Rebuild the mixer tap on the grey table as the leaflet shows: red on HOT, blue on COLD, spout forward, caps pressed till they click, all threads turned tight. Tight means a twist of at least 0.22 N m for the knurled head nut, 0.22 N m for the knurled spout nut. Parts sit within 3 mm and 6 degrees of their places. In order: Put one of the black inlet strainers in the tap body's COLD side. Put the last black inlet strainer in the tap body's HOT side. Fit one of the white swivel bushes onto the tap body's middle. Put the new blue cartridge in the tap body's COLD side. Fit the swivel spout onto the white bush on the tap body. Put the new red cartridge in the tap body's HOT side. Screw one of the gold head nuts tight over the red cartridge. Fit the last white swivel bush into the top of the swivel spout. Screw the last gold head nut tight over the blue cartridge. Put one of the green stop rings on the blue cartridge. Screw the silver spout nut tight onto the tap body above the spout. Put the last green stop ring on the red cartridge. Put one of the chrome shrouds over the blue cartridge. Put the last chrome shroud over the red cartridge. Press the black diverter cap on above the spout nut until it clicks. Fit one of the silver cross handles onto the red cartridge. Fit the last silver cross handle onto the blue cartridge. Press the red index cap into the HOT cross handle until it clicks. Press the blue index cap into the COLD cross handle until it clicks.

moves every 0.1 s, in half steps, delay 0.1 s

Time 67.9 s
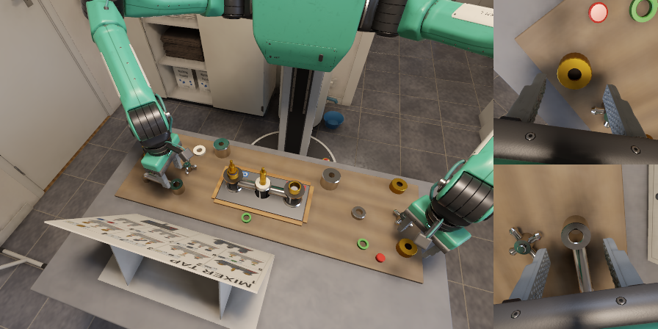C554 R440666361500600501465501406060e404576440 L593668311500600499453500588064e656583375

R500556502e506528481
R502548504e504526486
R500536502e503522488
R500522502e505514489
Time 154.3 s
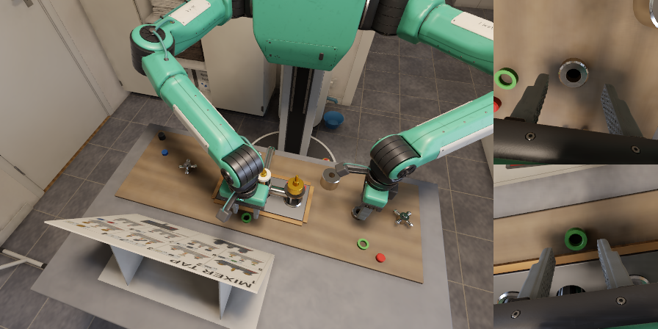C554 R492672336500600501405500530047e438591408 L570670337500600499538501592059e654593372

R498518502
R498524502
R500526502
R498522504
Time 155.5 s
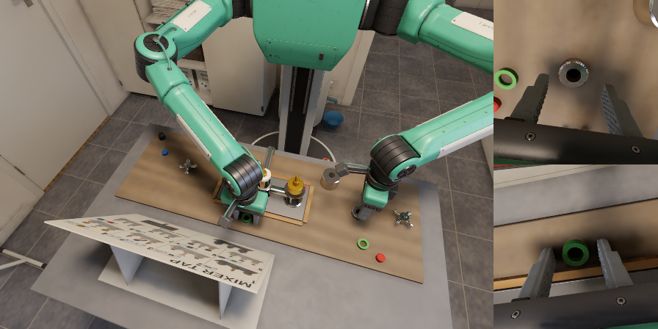C554 R492680336500600500404500530035e439596407 L570670337500600499538501592059e654593372

R498498502500500500473
hold
hold
hold
R500488504
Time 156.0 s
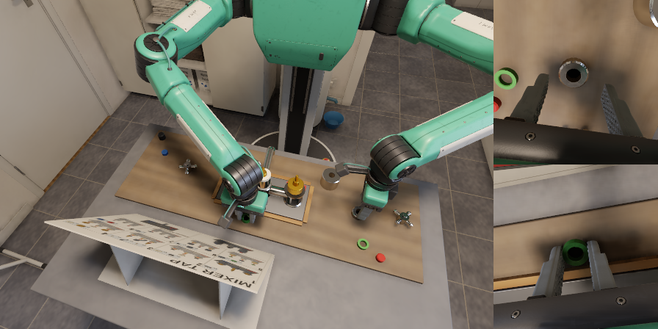C554 R492680336500600500404500530026e439596407 L570670337500600499538501592059e654593372

R500474504
R500454502
R500436504500502500500
R497418508500508500500
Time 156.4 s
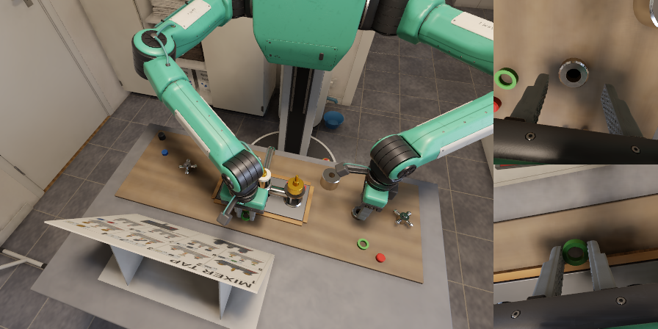C554 R492673336500600500405500530026e438591408 L570670337500600499538501592059e654593372

R496408516500514500500
R490406531500518500500e480444520
R485414547500520498500e469444529
R479430560500518498500
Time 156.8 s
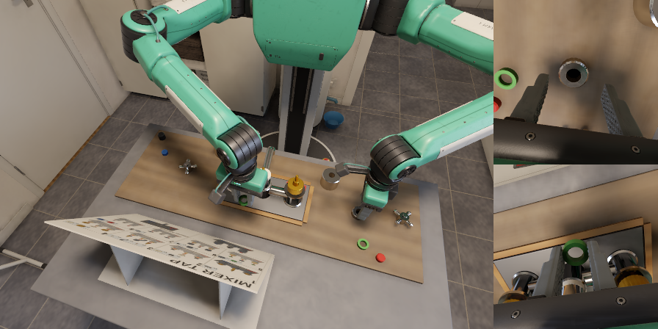C554 R491653340500600500409500541026e432578413 L570670337500600499538501592059e654594372

R476448572500516500500
R476468574502514500500
R478482566502512500500
R482492554
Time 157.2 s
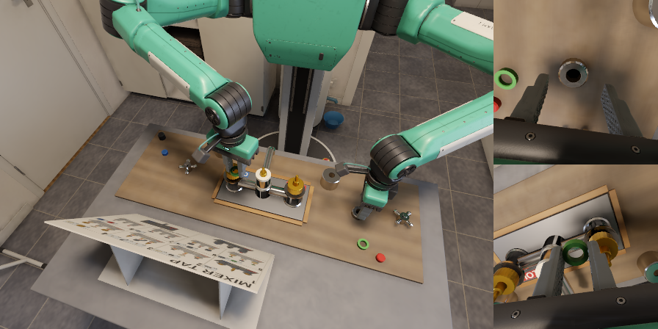C554 R486644355500600500414500551026e421572423 L570670337500600499538501592059e654594372

R487498543
R491502529
R494504517
hold
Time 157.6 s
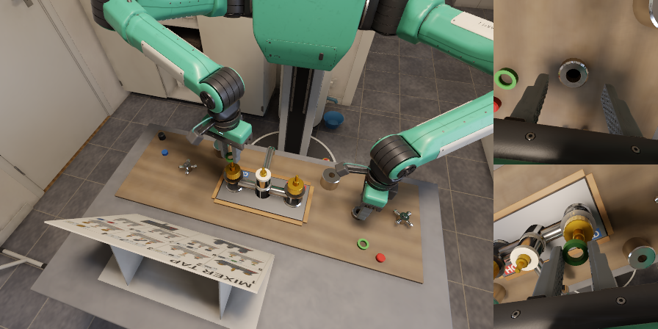C554 R483643363500600500415500553026e417571427 L570670337500600499538501592059e654594372

R500500504
hold
hold
R502512504 L498508502
R502526504 L496520500
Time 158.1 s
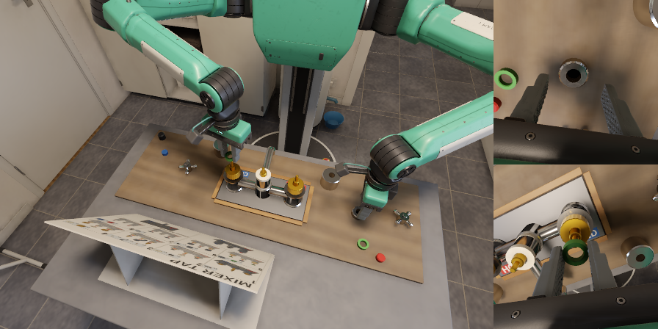C554 R483644363500600500415500553026e417572427 L570670337500600499538501592059e654594372

R500530502 L498528500
R500528502 L498528502
R500524504 L498524502
R500520504 L500518502
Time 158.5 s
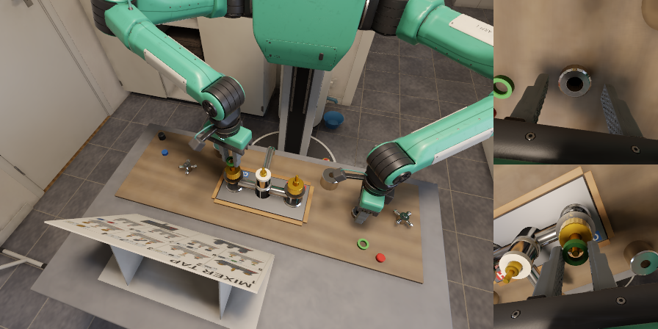C554 R483651364500600500415500553026e417575426 L569676336500600499538501592059e653597371

R500516502 L500510502
R500514502 L500504502500498500460
R500512502 L500502502500498500460
R500512504 L500500504500500500460
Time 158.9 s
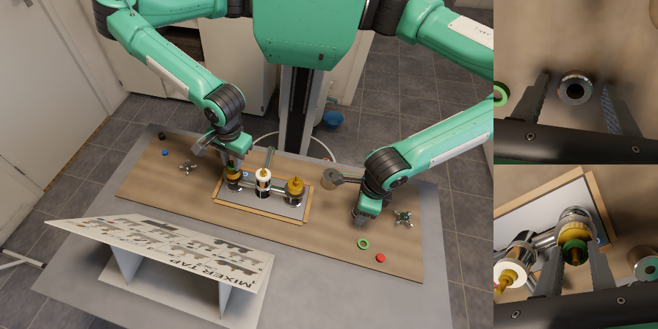C554 R483655364500600500415500553026e417577425 L569679336500600500537501593042e653598371

R500510504 L500498504500500500463
R500506502
R500502502
hold
